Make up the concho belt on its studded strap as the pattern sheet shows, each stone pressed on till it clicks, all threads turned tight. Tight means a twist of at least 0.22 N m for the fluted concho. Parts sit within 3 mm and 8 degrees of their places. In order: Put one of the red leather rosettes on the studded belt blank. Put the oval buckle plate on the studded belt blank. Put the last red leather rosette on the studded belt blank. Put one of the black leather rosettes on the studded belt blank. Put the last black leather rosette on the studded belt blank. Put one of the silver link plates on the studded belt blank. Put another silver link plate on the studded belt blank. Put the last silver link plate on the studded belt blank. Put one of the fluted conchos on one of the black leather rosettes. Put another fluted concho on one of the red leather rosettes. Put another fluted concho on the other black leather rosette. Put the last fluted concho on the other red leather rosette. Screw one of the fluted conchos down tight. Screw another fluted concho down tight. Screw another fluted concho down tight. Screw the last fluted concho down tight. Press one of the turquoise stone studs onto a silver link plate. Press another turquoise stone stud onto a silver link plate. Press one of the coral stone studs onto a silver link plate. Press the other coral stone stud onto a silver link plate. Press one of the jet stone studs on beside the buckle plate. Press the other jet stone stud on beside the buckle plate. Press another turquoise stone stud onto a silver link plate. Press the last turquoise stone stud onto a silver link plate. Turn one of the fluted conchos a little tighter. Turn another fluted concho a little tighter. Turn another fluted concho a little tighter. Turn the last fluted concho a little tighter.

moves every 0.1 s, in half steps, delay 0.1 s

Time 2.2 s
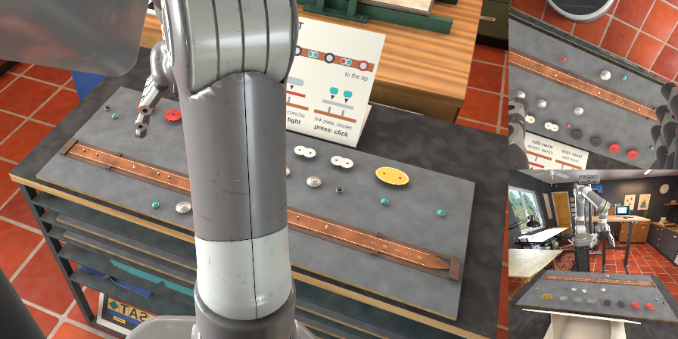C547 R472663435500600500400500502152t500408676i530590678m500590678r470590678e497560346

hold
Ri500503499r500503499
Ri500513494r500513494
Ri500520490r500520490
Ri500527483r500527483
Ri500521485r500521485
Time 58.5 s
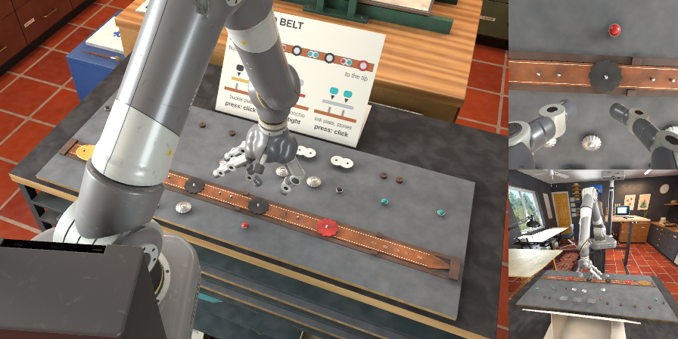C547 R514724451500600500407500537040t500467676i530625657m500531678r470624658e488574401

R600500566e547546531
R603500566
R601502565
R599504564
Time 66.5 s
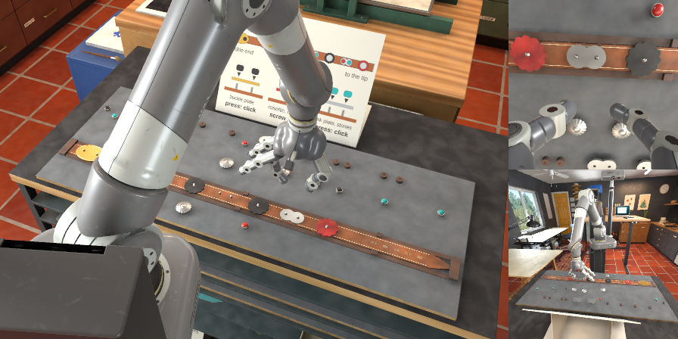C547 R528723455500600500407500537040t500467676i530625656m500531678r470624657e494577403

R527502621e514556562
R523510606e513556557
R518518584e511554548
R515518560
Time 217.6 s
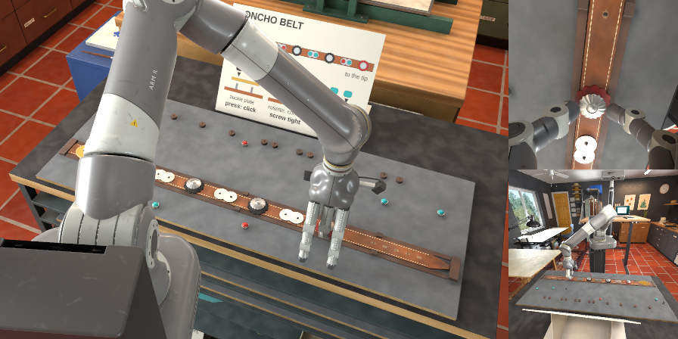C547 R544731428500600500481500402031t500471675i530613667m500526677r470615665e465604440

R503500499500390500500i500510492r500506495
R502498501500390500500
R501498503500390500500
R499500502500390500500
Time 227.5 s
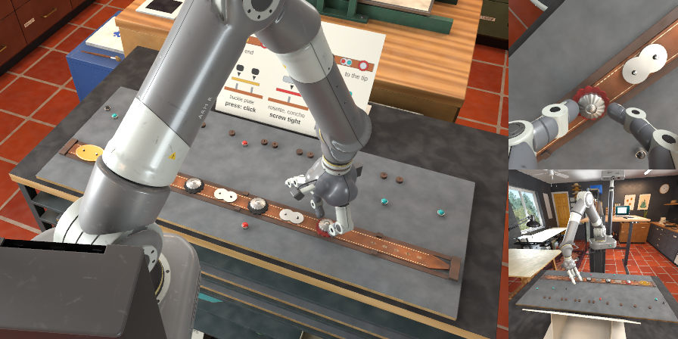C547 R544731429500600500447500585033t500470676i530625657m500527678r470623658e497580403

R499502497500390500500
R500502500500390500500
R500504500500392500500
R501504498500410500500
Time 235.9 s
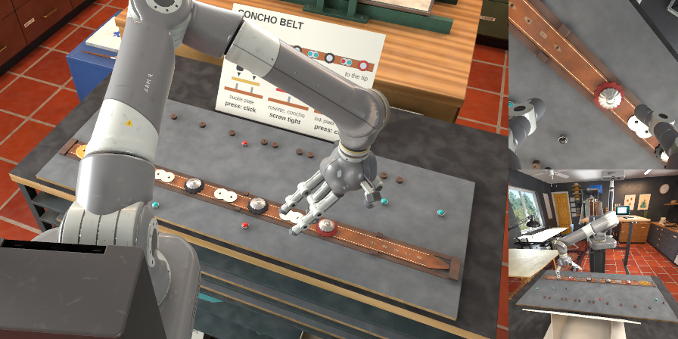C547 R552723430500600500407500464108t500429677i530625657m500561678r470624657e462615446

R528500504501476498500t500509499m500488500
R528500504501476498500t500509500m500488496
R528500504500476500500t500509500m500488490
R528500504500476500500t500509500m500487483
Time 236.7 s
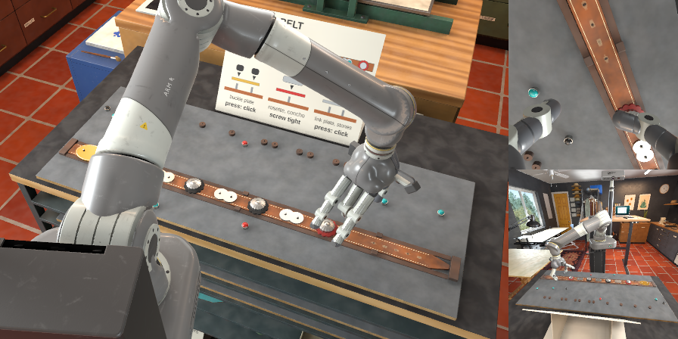C547 R565723432499600500427499432057t500449675i530625657m500530660r470624657e475613443

R528498504500476500500t500512484m500495500
R529500503500476500500t500511488m500496500
R529500503501476498500t500509494
R528500504501476498500t500507498
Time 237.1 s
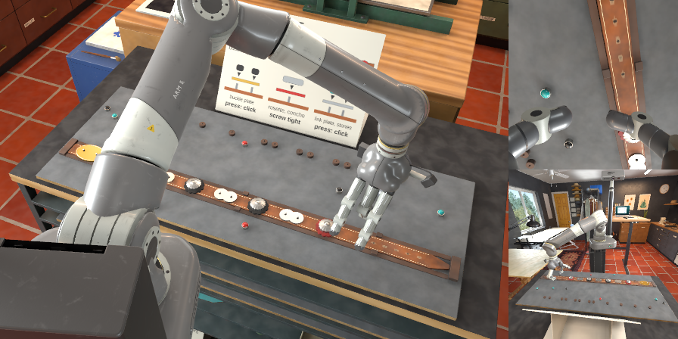C547 R571723433499600500441499419034t500466658i530625657m500524660r470624657e481613441

R528498504500476500500t500505500
R528500504500474500500t500505501
R528500504501474498500t500503500i500499501m500498499r500499501
R528498504501476498500t500504499i500495504m500495498r500496504
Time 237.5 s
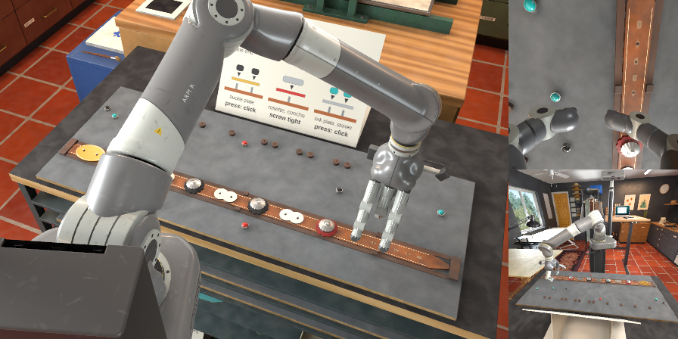C547 R577723434500600500458500409027t500472658i530625657m500523660r470624657e487613438

R527500506500476500500t500499500i500499500m500499500r500501500
R528500504500476500500t500502500i500499501m500498500r500498502
R528500504500476500500t500501501i500504497m500503501r500502498
R528500504500476500500r500501499e524510492
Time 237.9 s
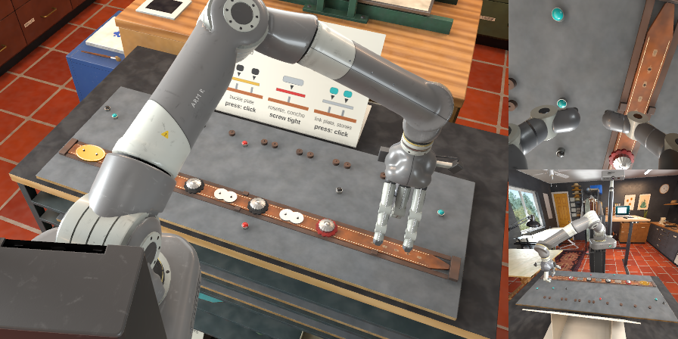C547 R584723435500600500476500403023t500474657i530623658m500520659r470623658e493613436

R529500503501476498500t500501500e524510492
R528500504503476499500
R528500504502476501500
R528500504500476500500
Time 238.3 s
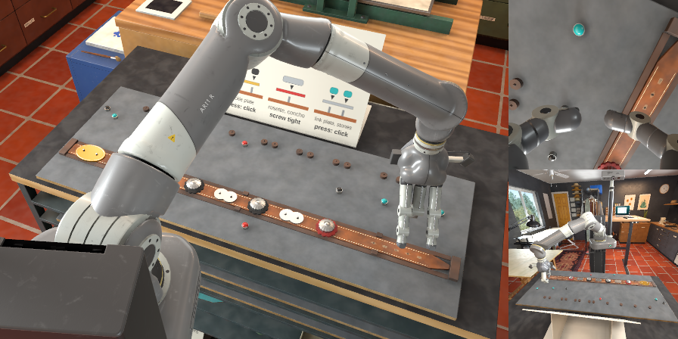C547 R590723436500600500495500400024t500475658i530625657m500522660r470625657e499615433

R528500504501476498500
R528498504501476498500
R529498503500476500500
R528500504500476500500
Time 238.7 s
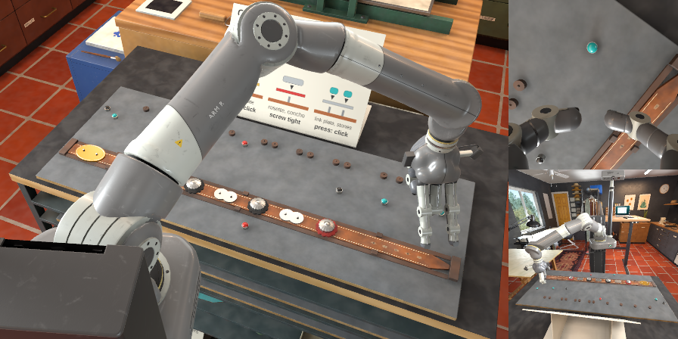C547 R596723437500600500514500401024t500475658i530625657m500522660r470625657e504617430

R528500504500476500500
R528500504501476498500
R529500503501476498500
R528500504500476500500
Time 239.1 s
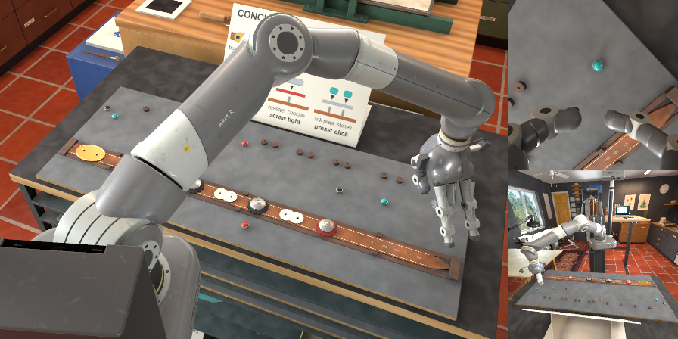C547 R603723438500600500532500405024t500475658i530625657m500522660r470625657e510620427

R528502504500476500500
R528508504501476498500
R528516502501476498500
R524520504502476501500
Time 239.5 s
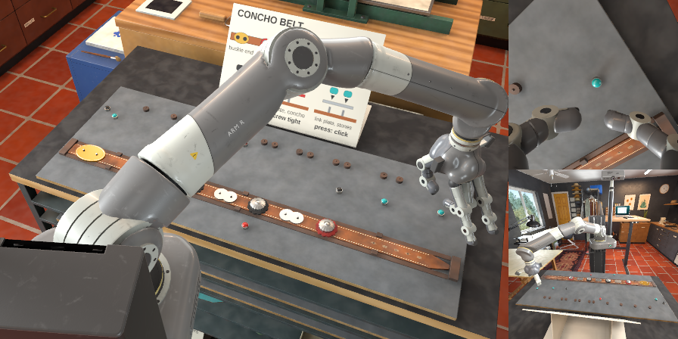C547 R609724439500600500549500413024t500475658i530625657m500522660r470625657e516623423

R519522503500478500500
R515524503501484498500
R508526503501490498500
R504518501500494500500
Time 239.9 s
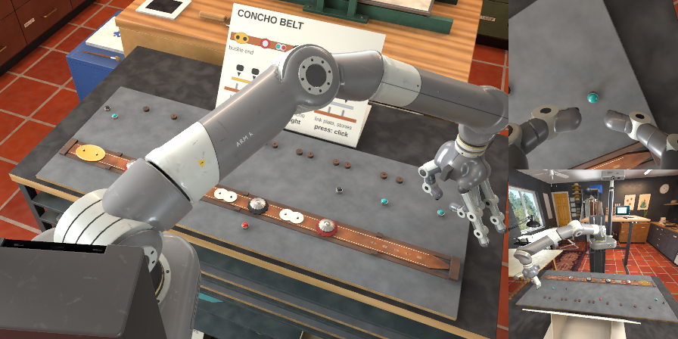C547 R613730440500600500562500421024t500475658i530625657m500522660r470625657e521629420

hold
hold
hold
hold
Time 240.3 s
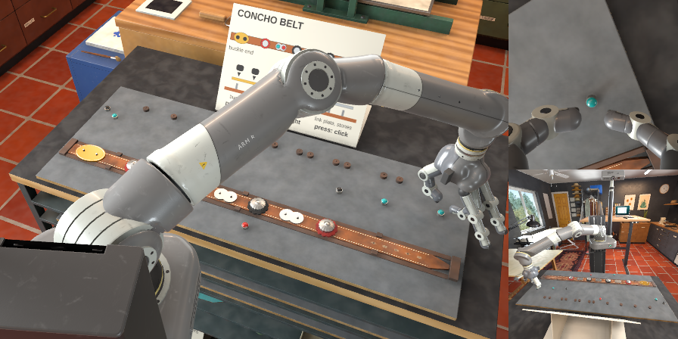C547 R613731440500600500563500422024t500475658i530625657m500522660r470625657e522631420

R500514500
R499526497
R499530497
R500524500501500498500
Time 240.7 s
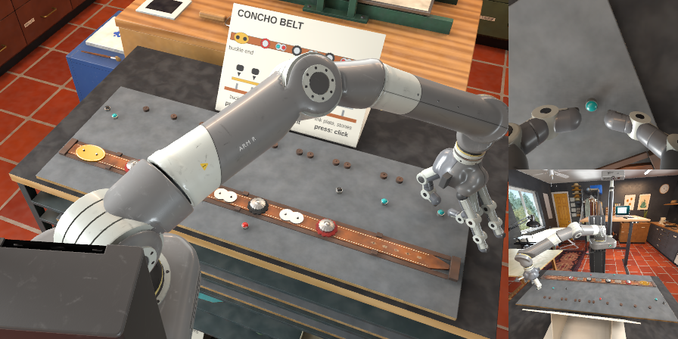C547 R613735440499600500563500422024t500475658i530625657m500522660r470625657e523632420

R500520500
R500514500
hold
hold
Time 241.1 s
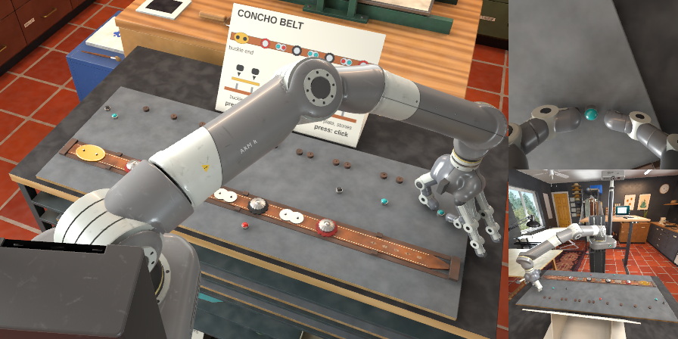C547 R613739440500600500563500422024t500475658i530625657m500522660r470625657e523635420

hold
R500500500
Rt500505500m500496500
hold
Rt500505500m500495500
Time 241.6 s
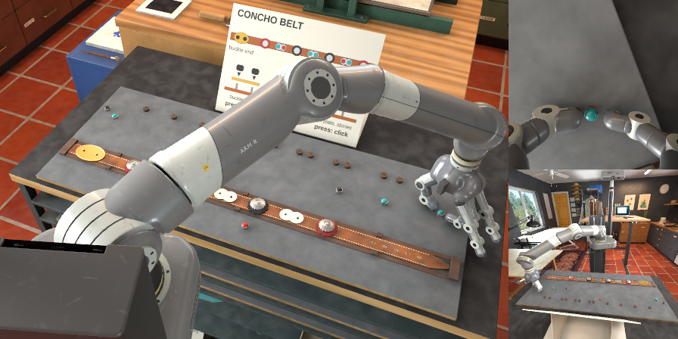C547 R614739440500600500563500422020t500477658i530625657m500521660r470625657e523635420

Rt500504500m500495500
Rm500495500
Rt500503500m500495500
Rt500504500m500495500
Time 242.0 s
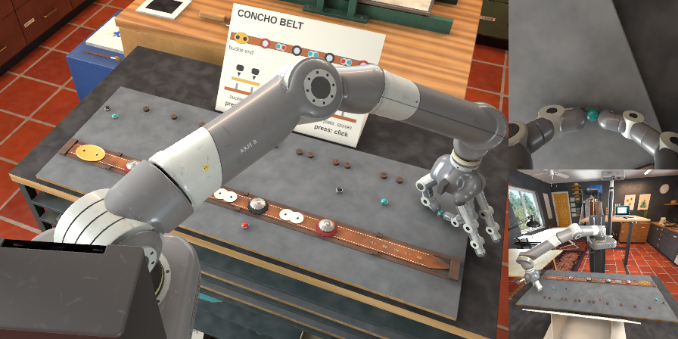C547 R614739440500600500563500422010t500481658i530625657m500515660r470625657e523635420

Rt500499500m500499500
Rt500501498i500498501m500496497r500498502
Rt500502498i500496504r500493506
Rt500504498i500495504m500495498
R500496500i500497502r500494505
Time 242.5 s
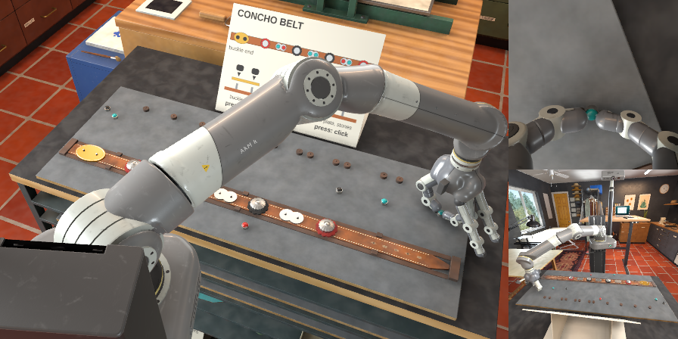C547 R614739440500600500563500422008t500482658i530621660m500513659r470622659e523635420

R500492500i500497502r500495504
R500486500i500494504m500495498r500495504
R498480499t500504498i500492506m500494497r500495503
R498474499t500505498i500492505m500493497r500496503
